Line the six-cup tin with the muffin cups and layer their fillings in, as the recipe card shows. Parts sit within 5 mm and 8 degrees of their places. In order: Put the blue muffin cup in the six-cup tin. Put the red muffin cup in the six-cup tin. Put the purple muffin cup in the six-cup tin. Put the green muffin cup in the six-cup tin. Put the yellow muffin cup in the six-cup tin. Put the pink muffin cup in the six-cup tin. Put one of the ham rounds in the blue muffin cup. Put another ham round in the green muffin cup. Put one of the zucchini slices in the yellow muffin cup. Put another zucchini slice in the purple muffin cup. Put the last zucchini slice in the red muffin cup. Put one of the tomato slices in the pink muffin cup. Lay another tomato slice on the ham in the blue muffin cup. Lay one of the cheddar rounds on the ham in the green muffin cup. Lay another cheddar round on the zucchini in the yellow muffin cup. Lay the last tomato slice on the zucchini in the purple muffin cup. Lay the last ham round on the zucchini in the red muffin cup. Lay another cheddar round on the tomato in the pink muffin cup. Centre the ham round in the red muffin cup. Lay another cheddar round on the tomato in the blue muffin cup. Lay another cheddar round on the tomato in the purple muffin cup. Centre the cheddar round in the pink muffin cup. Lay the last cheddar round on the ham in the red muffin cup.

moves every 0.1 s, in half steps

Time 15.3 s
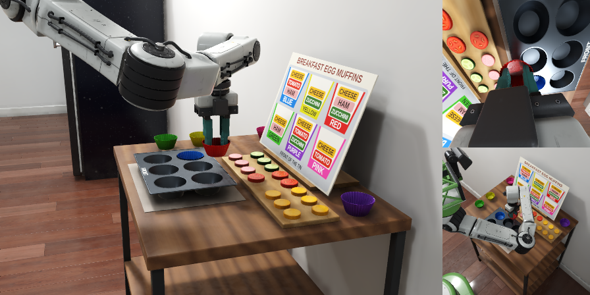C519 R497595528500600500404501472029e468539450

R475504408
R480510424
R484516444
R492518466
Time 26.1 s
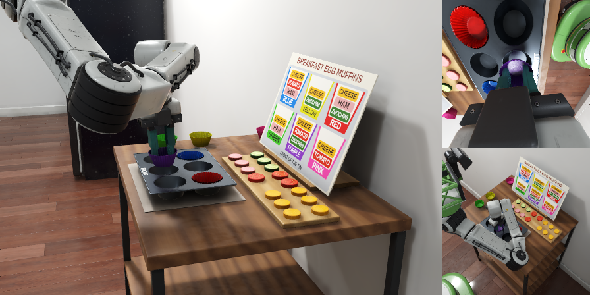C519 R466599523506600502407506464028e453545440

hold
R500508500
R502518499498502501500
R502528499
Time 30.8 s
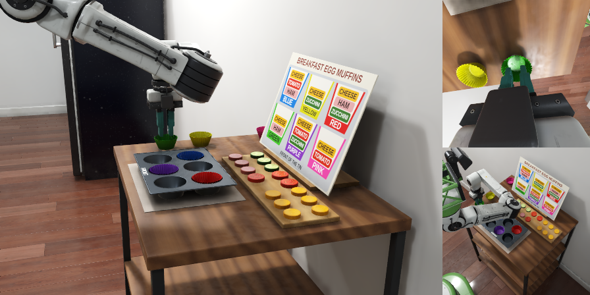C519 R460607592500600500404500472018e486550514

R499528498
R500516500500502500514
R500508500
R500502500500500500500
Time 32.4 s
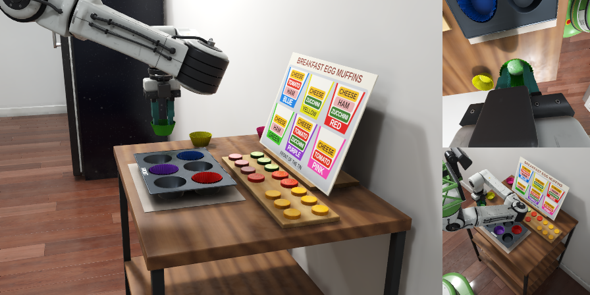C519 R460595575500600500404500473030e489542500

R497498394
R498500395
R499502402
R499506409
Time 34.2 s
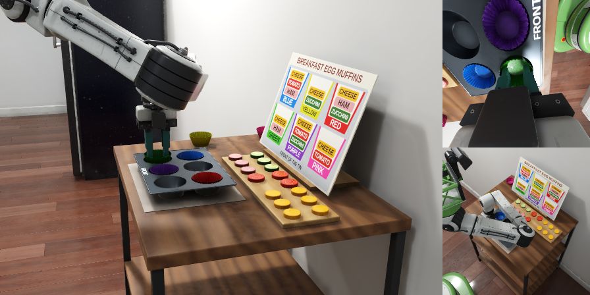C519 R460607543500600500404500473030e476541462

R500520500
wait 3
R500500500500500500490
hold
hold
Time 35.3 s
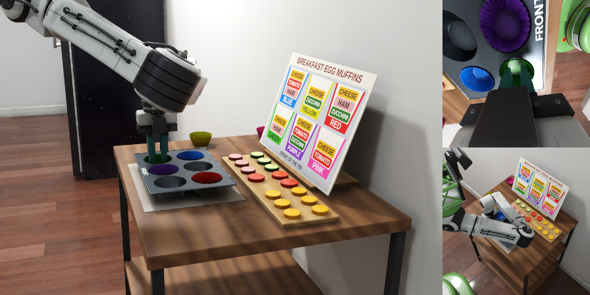C519 R460609543500600500404500473020e476543462

R500482500
R503470505e506494503
R507456517
R516456537
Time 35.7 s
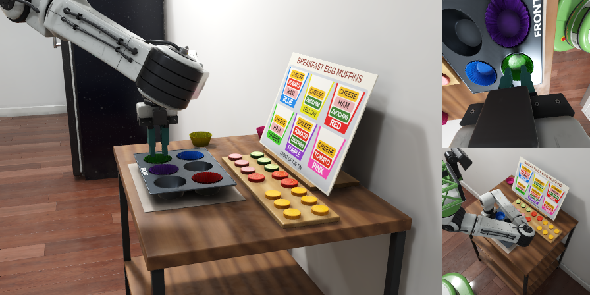C519 R461603544500600500404500473020e477541463

R529466564
R539482584
R542492594
R543498595e529504592
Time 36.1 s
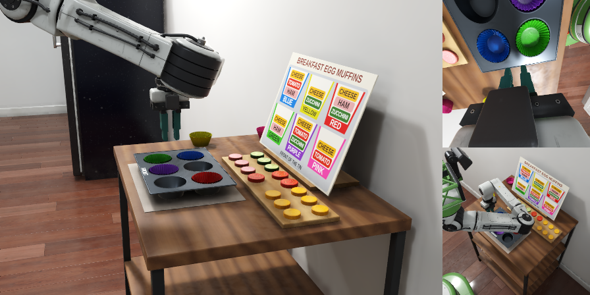C519 R468598560500600499404500473020e486539480

R543498595e524504590
R542500594
R542500594
R542500591
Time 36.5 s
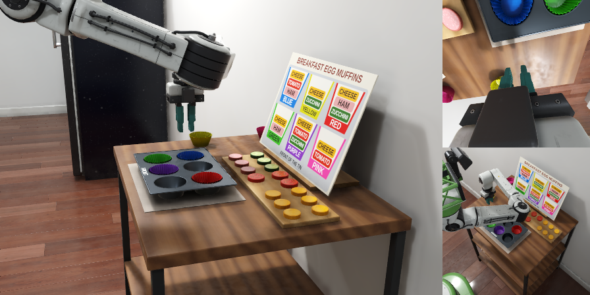C519 R477598580499600499404499473020e490539499

R541502585
R534504573
R525508557
R518510540
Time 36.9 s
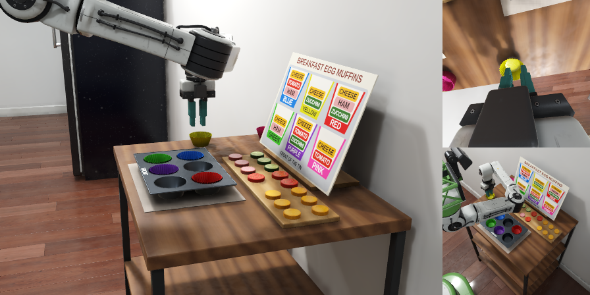C519 R484599596500600499404499473020e491537514

R513512523
R505510509
R501506502
hold
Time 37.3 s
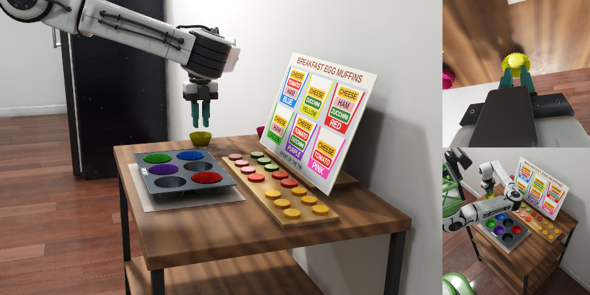C519 R486601599500600500404500473020e491538517

hold
R500512500
R500524500
R498534501e491524500
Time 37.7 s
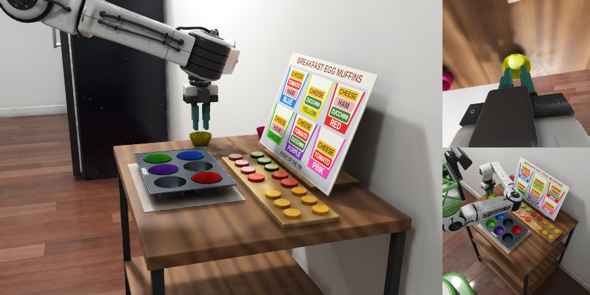C519 R486604599500600500404500473020e491539517

R500534500
R500528500
R500516500500500500512
hold
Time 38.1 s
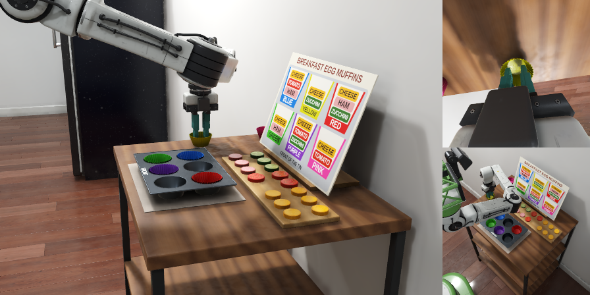C519 R486610599500600500404500473020e489542517

R500502500
hold
hold
hold
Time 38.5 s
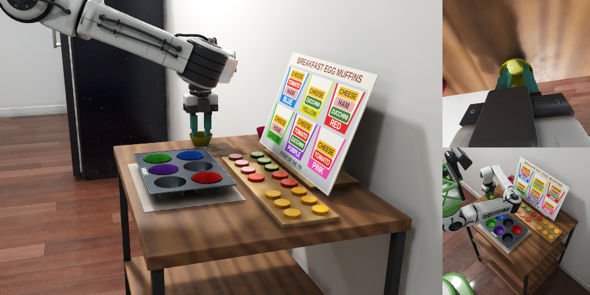C519 R486610599500600500404500473030e489543517

R499496498
R499484498
R499470498
R500448488
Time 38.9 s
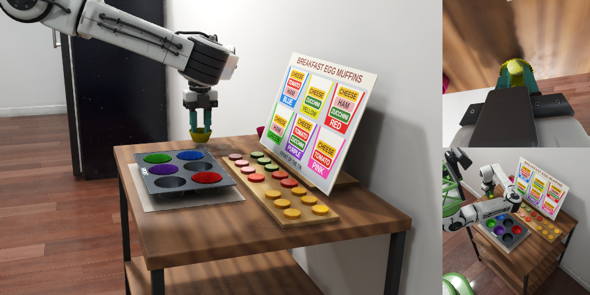C519 R486606599500600500404500472030e490541517

R500434472
R499440438
R500460408
R500480390e492500389
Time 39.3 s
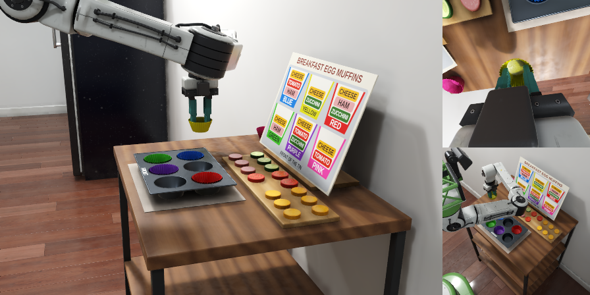C519 R486596587500600500404500473030e492536505

R499492385
R500500383
R500502383
R500500383
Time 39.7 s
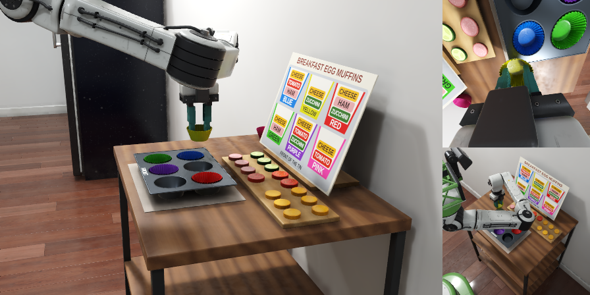C519 R486595559500600500404500472030e487536480

R501500384e450498388
R500502387
R498504395
R499510413
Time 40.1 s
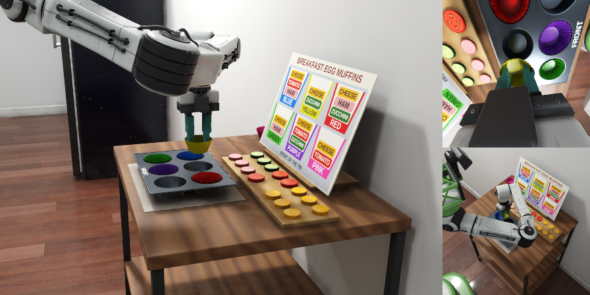C519 R486595536500600500404500473030e476534457

R501514433
R500516459
R500516479
hold
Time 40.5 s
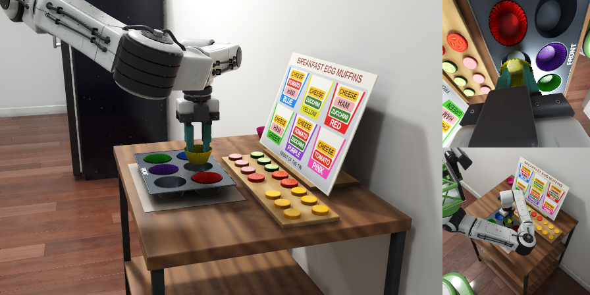C519 R486599529500600500404500472030e469534448

hold
R500500500
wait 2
R498512501
R498528501
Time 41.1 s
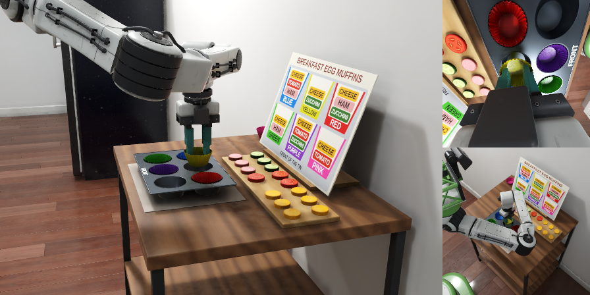C519 R486601529500600500404500473030e469534448

R500538500
R500538500e490526503
R500530500
R500520500
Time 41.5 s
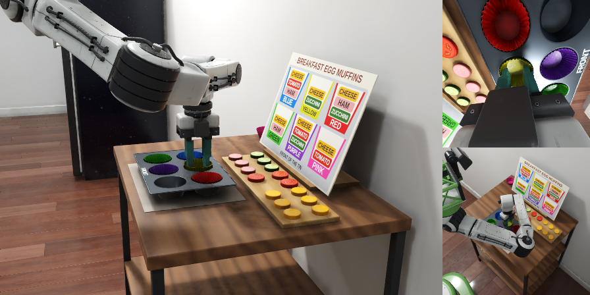C519 R486608529500600500404500473030e467539449

R500508500
R500502500
hold
R500500500500500500490
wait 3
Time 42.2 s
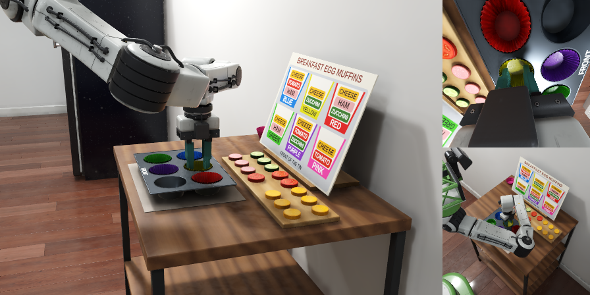C519 R486609529500600500404500473027e467539449

hold
R500498500500500500497
R500496500
R500488500
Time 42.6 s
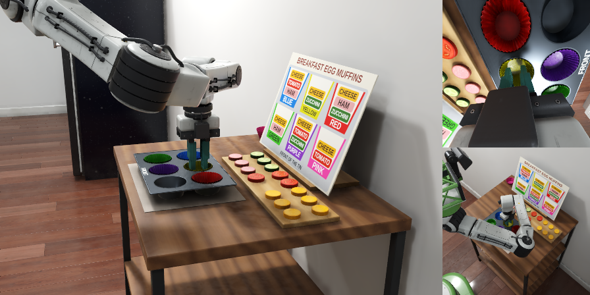C519 R486608529500600500404500473019e467539449

R501474502
R506456510501500497500
R514446524500500496500
R524454551499500494500
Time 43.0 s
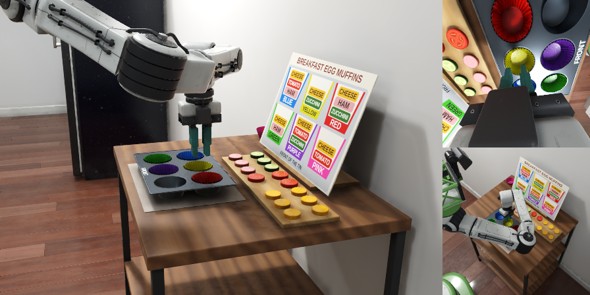C519 R488601531502600500404501473019e470535450

R534470573498500492500
R538484587498500492500e559500588
R538494591498500492500e554504591
R535498593498500492500e549502594
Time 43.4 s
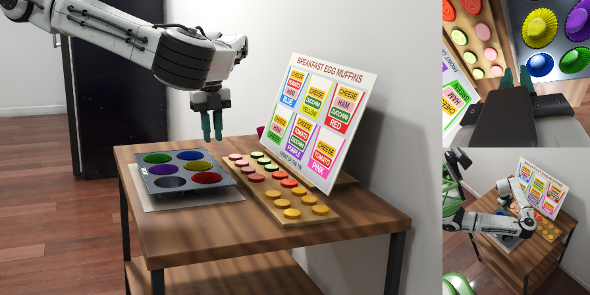C519 R496596551507600498404506473019e482534467

R535498593499500489500e543498595
R533498594499500489500
R533500594499500489500
R535500593499500489500
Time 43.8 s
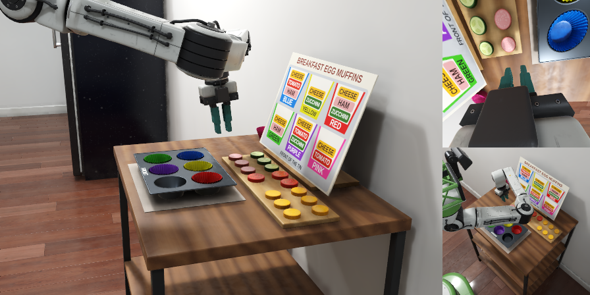C519 R503596571515599496405513473019e491533488

R536500592499500489500
R540498590499500489500
R543498588499500489500
R548500585500498491500
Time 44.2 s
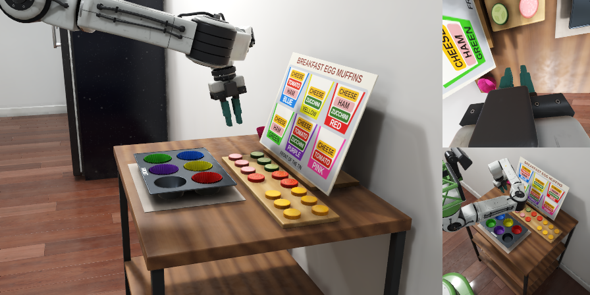C519 R512596590521598494406519472019e494530509

R554500582498498492500
R562498577498500492500
R567498573500500491500
R572500562
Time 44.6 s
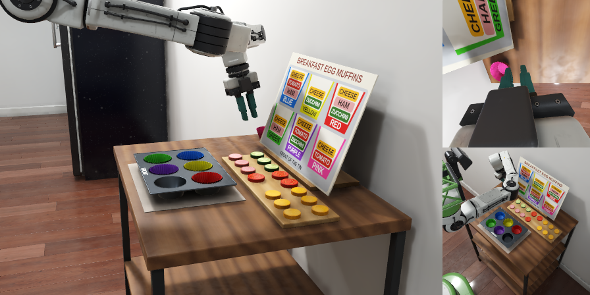C519 R523596605526596493407523472019e493527528

R572502553
R565506541
R554510529
R536512514
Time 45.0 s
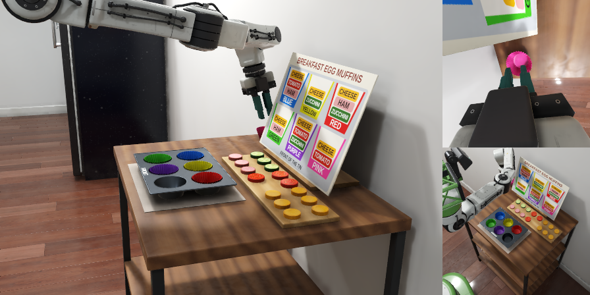C519 R537598615526596493407523472019e488526544

R519512505
hold
hold
R502500499
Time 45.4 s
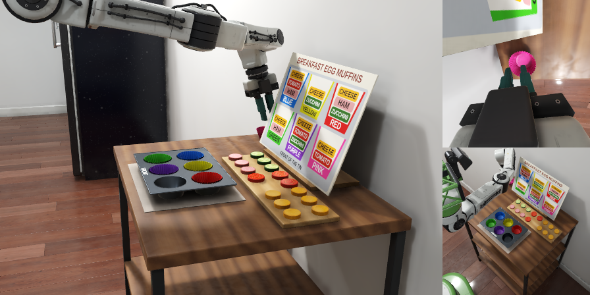C519 R539599615527596494407524472019e487526546

hold
hold
R496496498
R493494495
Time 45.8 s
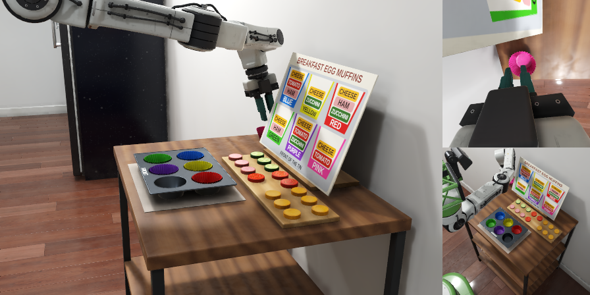C519 R538599615527596494407524472019e487526546

R493496495
R494502497
hold
hold
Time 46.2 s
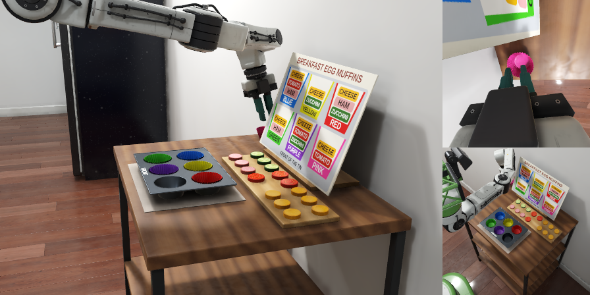C519 R537599614527596494407524472019e488526544

hold
R499508498
R499518498
R500532500
R500538500499500498500
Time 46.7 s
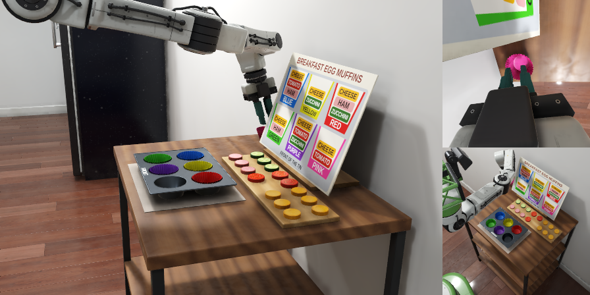C519 R537602614527596494407524472019e487528545

R498536501
R500528500
R500518500
R499512498500500500513
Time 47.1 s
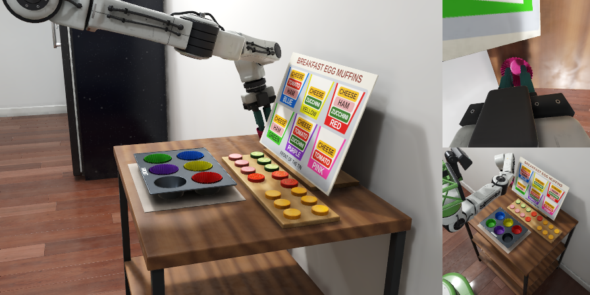C519 R538609614527596493407524472019e485531547

R498506501
hold
hold
hold
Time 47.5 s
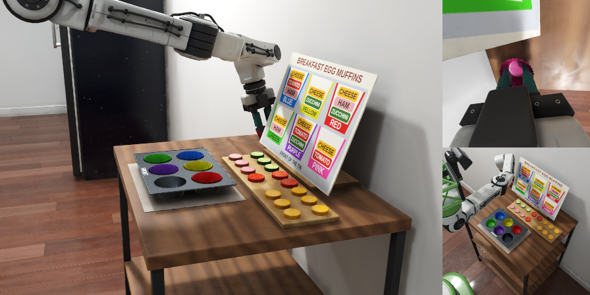C519 R537610614527596493407524471027e485532547

hold
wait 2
R500496500
R500486500
R499470498
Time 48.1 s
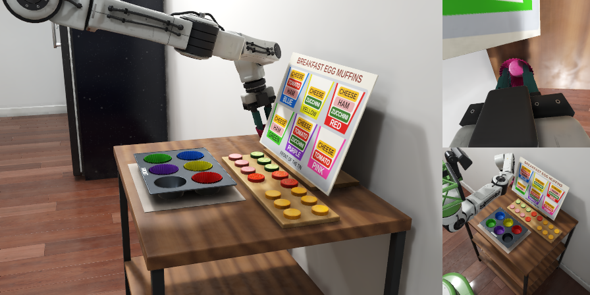C519 R537608614527596493407524471028e485531547

R489448493
R476434486e524482457
R452440472e527486434
R429458455
